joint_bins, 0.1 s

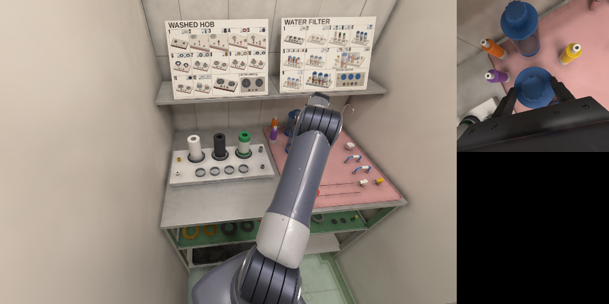R joints 51 62 39 9 55 -22, 541 -539 161, 36 -23 -91, -54 -84 0, 70. Torso joints 509. Base. Camera 15 116 738, 64 -30 -70, -43 -90 0

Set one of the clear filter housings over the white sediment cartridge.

128 129 128 128 128 128 163 128 128 128 128
